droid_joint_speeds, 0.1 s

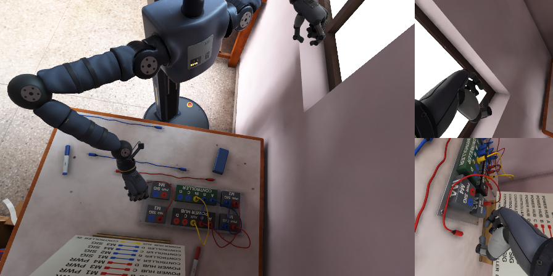R joints 25 104 -70 126 -4 -39 63, 378 -508 82, 17 -54 -82, 96 30 1, 12, tips 18 28 106, 18 66 107, 6 44 74, -10 40 66, -21 40 59. L joints 13 124 44 136 93 -66 72, 386 212 537, 50 0 -87, -87 0 -50, 12, tips 17 -28 106, 17 -66 108, 6 -43 74, -10 -40 66, -21 -39 60. Torso joints 720. Base. Camera 552 -450 1044, -19 34 -92, 62 77 16

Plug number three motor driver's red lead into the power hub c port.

[-0.12, -0.28, -0.40, -0.11, -1.06, -0.44, 0.25, 0.88, 0.000, 0.000, 0.000, 0.000, 0.000, 0.000, 0.000, 0.000, 0.000, 0.000, 0.000, 0.000, 0.000, 0.000, 0.000, 0.00, 0.00, 0.00, 0.00, 0.00, 0.00, 0.00, 0.87, 0.000, 0.000, 0.000, 0.000, 0.000, 0.000, 0.000, 0.000, 0.000, 0.000, 0.000, 0.000, 0.000, 0.000, 0.000, 0.001, 0.000, 0.000, 0.00]
